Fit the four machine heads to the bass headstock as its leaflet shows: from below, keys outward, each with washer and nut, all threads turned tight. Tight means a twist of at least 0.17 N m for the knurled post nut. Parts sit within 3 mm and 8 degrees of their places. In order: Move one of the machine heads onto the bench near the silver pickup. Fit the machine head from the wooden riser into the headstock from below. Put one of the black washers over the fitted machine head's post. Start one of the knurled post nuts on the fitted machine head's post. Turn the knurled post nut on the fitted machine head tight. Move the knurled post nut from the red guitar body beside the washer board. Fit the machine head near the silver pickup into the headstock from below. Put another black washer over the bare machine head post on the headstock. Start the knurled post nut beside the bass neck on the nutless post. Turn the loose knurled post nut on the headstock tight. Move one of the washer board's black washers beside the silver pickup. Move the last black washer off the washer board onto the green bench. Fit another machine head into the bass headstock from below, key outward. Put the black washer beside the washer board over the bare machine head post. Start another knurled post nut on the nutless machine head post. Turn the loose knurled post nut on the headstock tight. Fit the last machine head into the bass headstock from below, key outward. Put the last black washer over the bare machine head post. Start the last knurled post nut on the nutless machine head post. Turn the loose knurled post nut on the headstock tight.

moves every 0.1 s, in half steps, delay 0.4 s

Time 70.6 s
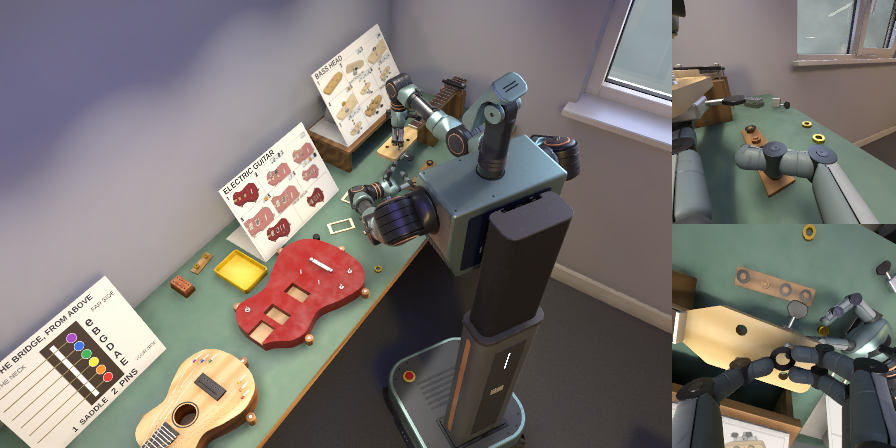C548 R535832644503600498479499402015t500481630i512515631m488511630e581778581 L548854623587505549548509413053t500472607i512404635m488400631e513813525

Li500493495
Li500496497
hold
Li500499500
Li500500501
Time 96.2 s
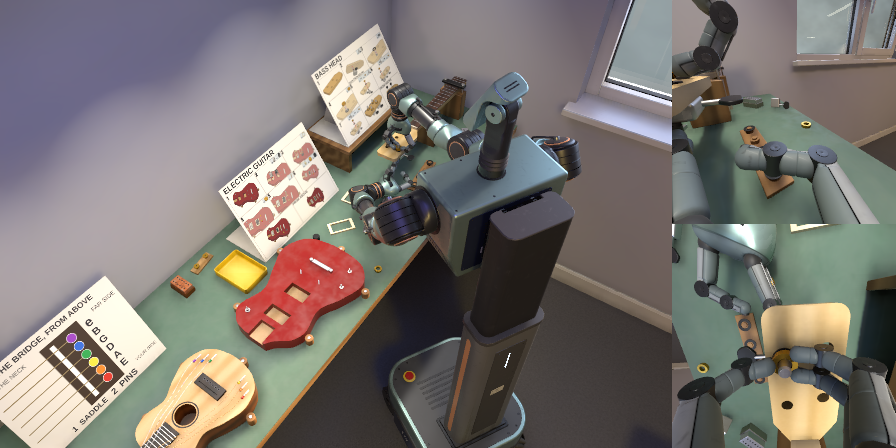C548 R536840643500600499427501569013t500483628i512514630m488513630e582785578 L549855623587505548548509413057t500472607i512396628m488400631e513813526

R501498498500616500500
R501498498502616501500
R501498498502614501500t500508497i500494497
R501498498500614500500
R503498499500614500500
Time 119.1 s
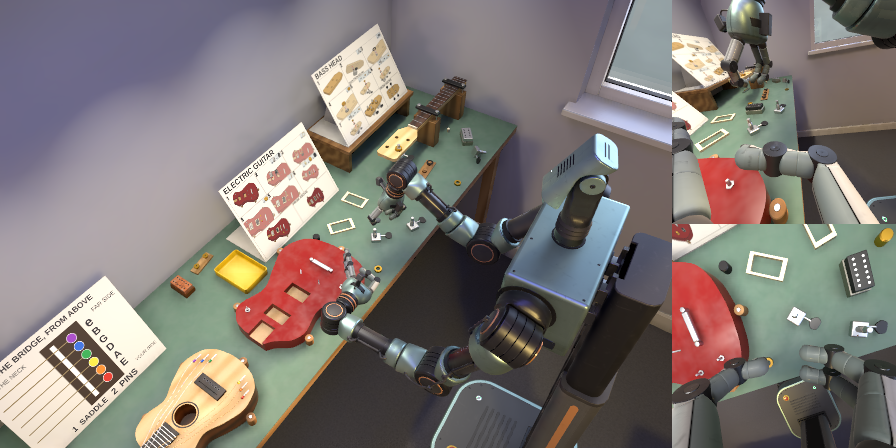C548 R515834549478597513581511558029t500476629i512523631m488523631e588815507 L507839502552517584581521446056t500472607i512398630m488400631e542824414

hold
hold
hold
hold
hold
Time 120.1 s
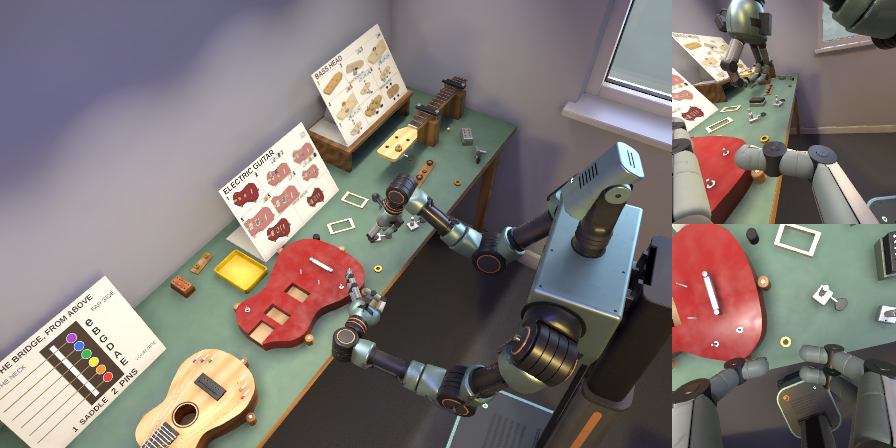C548 R513834535477597511576511564029t500476629i512523631m488523631e589815497 L509839488544518588586521453056t500472607i512398630m488400631e554825400

R503504499 L503504499
R503518499e499518502 L503518499e497516501
R503532499e497534501 L503532499e497534501
R502538501e497542503 L502538501e497544501
R500528500e497532503 L500528500e497534501
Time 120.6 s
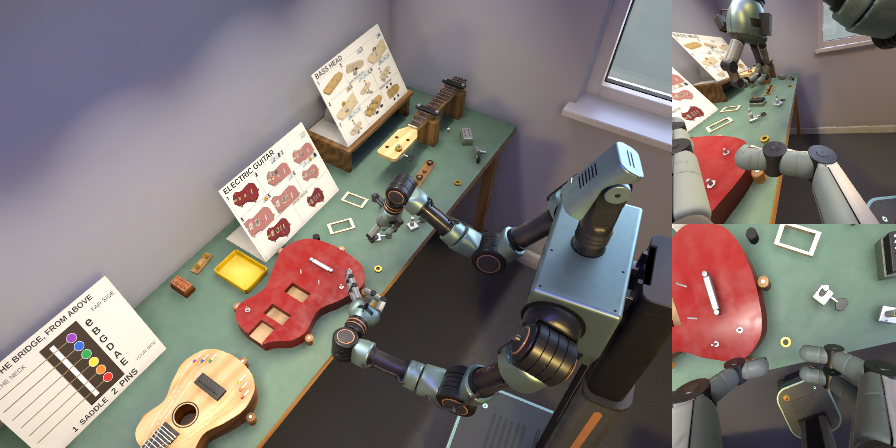C548 R513835535477597511576511564029t500476629i512523631m488523631e589815497 L509839488544518588586521453056t500472607i512398630m488400631e554824400

hold
L503500499
hold
hold
hold
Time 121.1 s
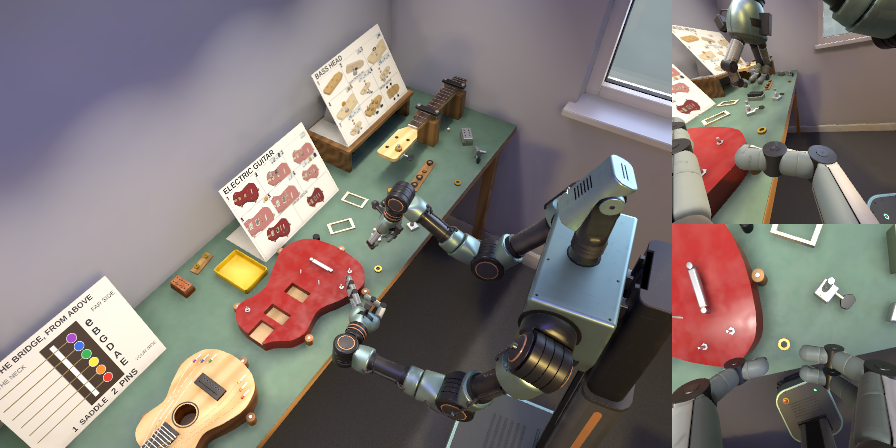C548 R513843535477597511576511564029t500476629i512523631m488523631e590823497 L509847488544518588586520453056t500472607i512398630m488400631e554832400

R498512499501490496500t500496500i500503500m500503500
R494524498501476490500
R491540495501460484500t500497500
R490552492502448480500
R492560491500440479500
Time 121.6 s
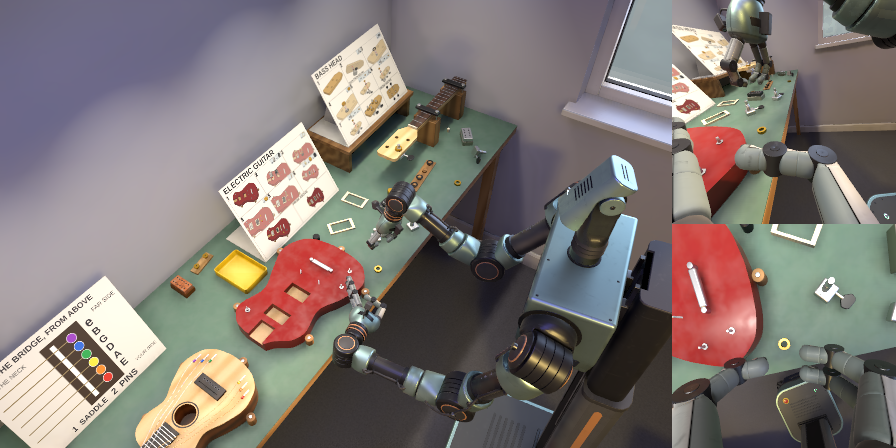C548 R513843535477597511575511565030t500476629i512523631m488523631e589823497 L509847488544518588586520453056t500472607i512398630m488400631e554832400

R495560490499438479500
R499552491497448482500
R502542492496458486500
R504526495496470492500
R505516497497480495500
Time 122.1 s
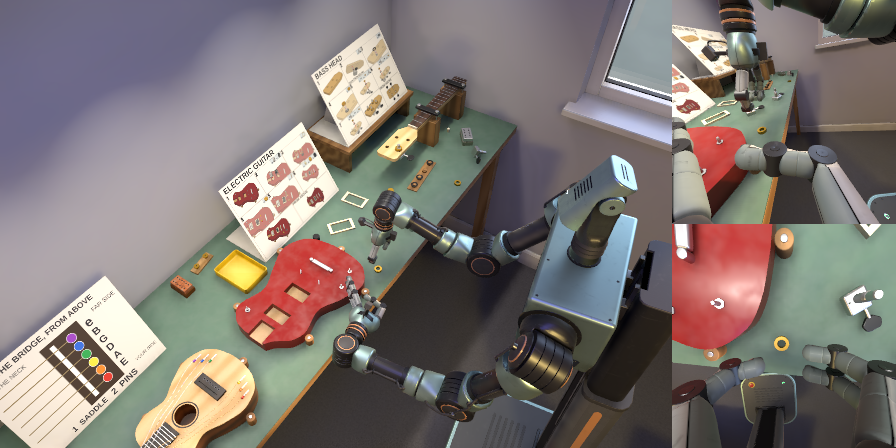C548 R510856533490599504542500591036t500473629i512526631m488526631e587821499 L509847488544518588586520453056t500472607i512398630m488400631e554832400

hold
R503500499
R501498498500500500500
hold
hold
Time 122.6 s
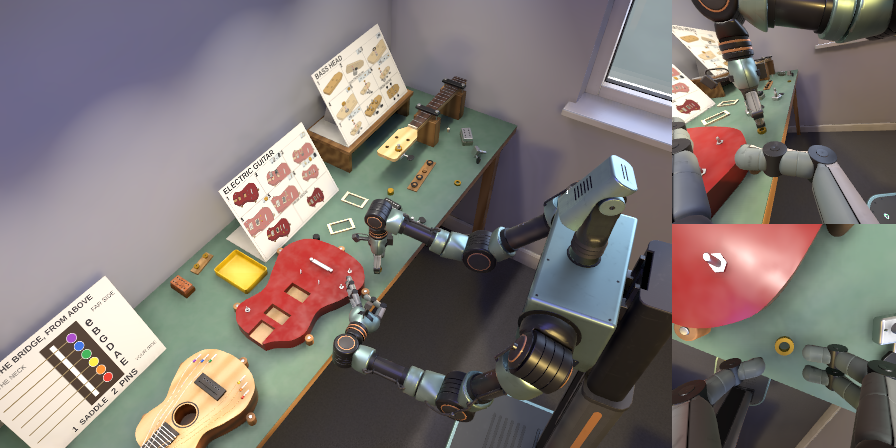C548 R511865532500600500513500599036t500473629i512526631m488526631e584818502 L509847488544518588586521453056t500472607i512398630m488400631e554832400

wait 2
R503514499
R502532501
R502540501
R502536501
R503526499
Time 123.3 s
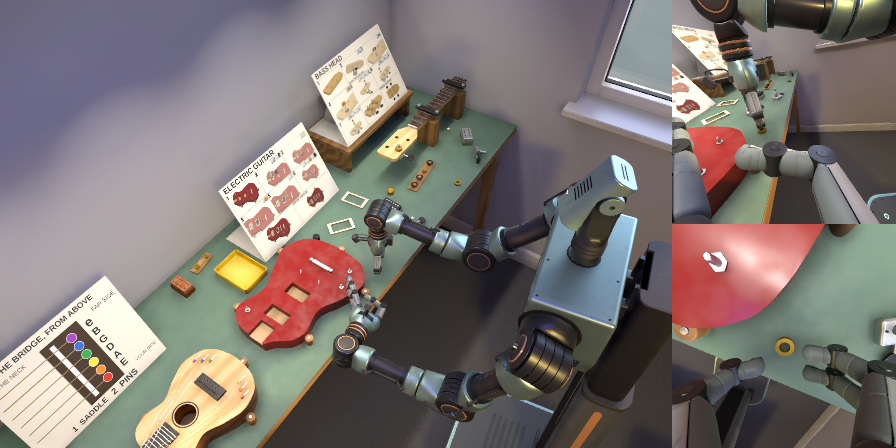C548 R511865532500600500512500599036t500473629i512526631m488526631e584818502 L509847488544518588586520453056t500472607i512398630m488400631e554832400

R503516499
R503508499
hold
hold
Ri500501500
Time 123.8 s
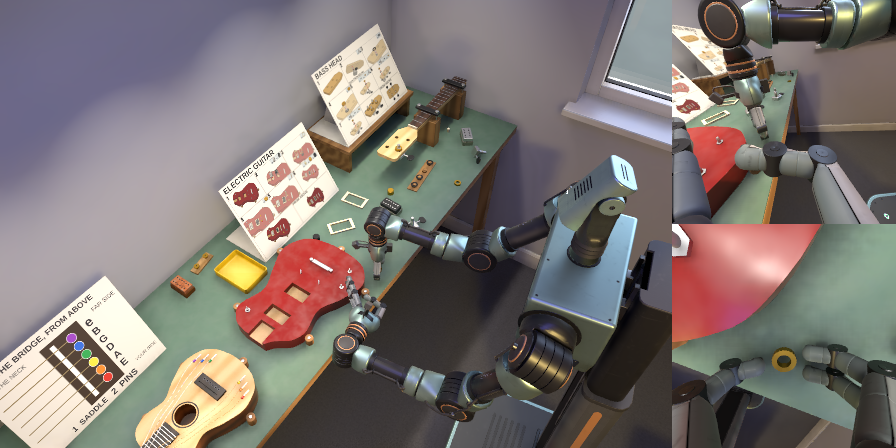C548 R511874532500600500512500599036t500473629i512526631m488526631e585818502 L509847488544518588586520453056t500472607i512398630m488400631e554832400

Rt500506500i500496500m500496500 Lt500500501i500498499
Ri500495500m500495500
hold
Ri500496500m500496500 Lt500500501
Rt500502500i500496500m500496500
Ri500496500m500496500
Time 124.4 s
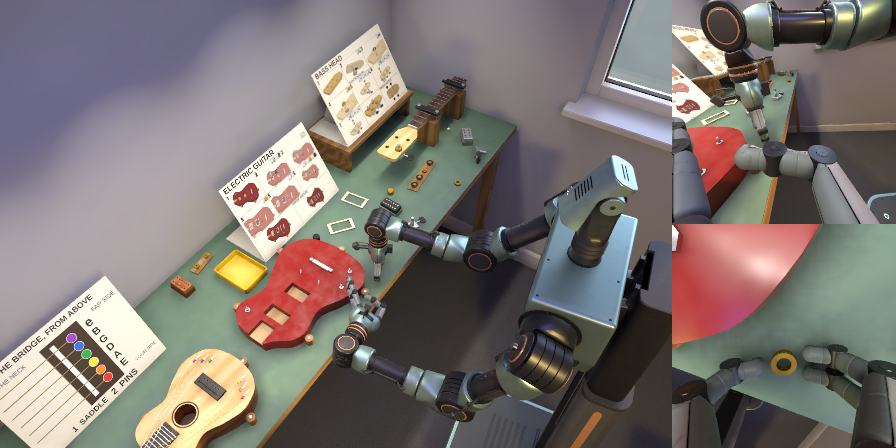C548 R511875532500600500512500599034t500474629i512525630m488525630e585818502 L509847488544518588586520453056t500472607i512398630m488400631e554832400

Rt500503501i500496501m500496501 Lt500500501
Rt500503501i500496501m500496501
R503500499t500504500i500496500m500495500
Rt500499500i500499500m500499500
Rt500501499i500499499m500499499
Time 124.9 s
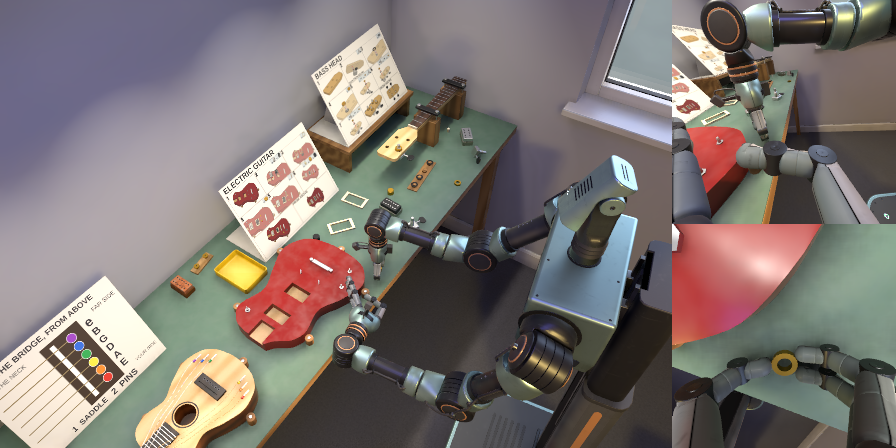C548 R511875532500600500512500599022t500479629i512518630m488518630e585818502 L509847488544518588586521453056t500472608i512398630m488400631e554832400

Rt500503498i500498498m500498498
R503498499i500498499m500498499 L505498497
R503490499m500497499 L515498492
R503478499 L530500485
R503464499 L543498478
R503456499 L550498476
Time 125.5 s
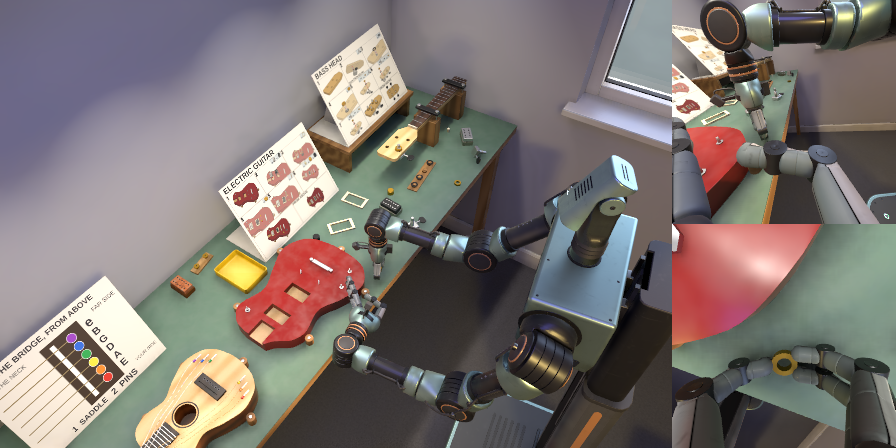C548 R510875532500600500512500599018t500481629i512515630m488516630e585818502 L509847488544518588586520453056t500472609i512398630m488400631e554832400

R503458499 L540496479
R502466501501496503500 L528498486
R501478504501492504500 L513498494
R503488505502486507500
R506492508505480510500
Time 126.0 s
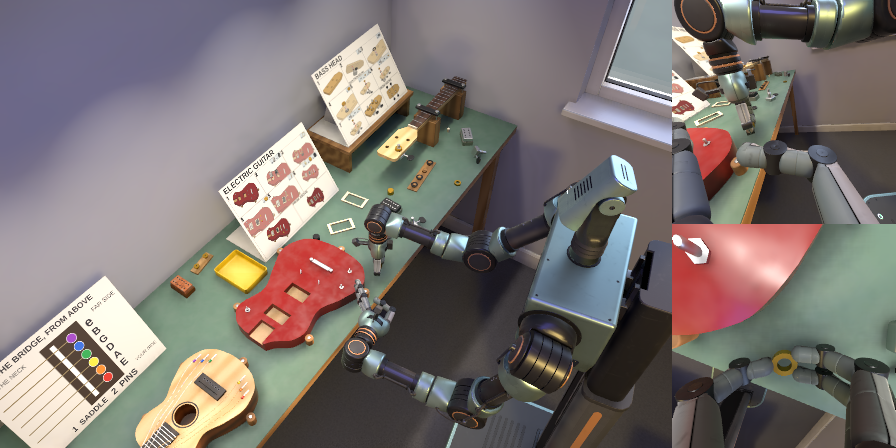C548 R511869532500600500512500599018t500481629i512515630m488516630e584818502 L517847484544518588586521453056t500472609i512398630m488400631e562836396

R507492511508474513500
R512486516513462519500
R519482519520448523500
R529472522529438526500
R535462522535432528500
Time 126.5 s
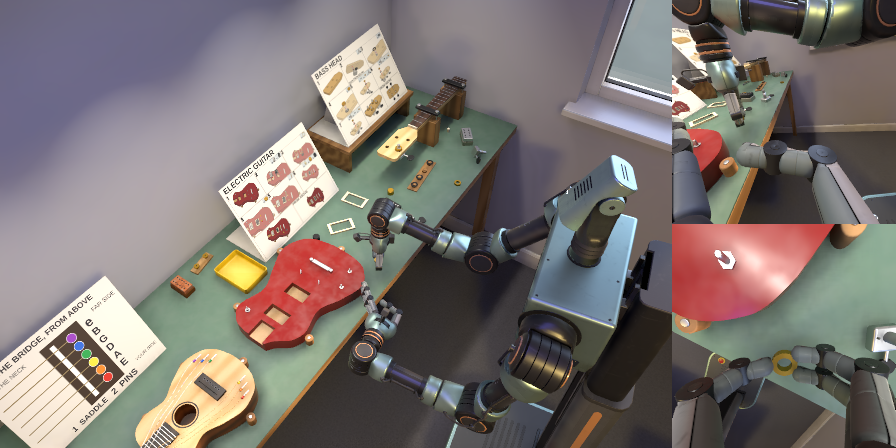C548 R511864533495600502502498600018t500481629i512515630m488516630e586820501 L520847482544518588586520453056t500472609i512398630m488400631e565837394

R540456519541434524500
R541454515541442517500
R539454510537450514500
R532460506532462510500
R524470504523474506500
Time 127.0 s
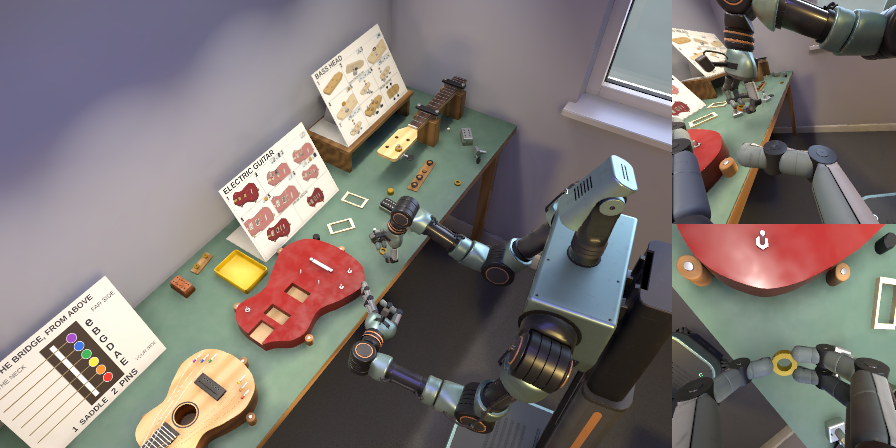C548 R516858538470594514459474587018t500481629i512515630m488516630e600830497 L520847482544517588586520453056t500472609i512398630m488400631e565837394

R516480501516484503500
R508488501
hold
hold
hold
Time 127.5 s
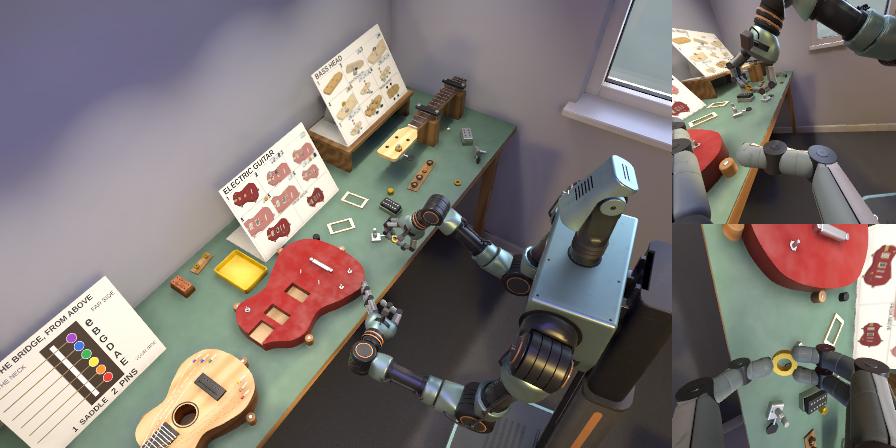C548 R524847541451583525434446552018t500481629i512515630m488516630e614836493 L520847482544518588586520453056t500472609i512398630m488400631e565837394

B501498499
B503491496
B506482493
B510472489
B513462485
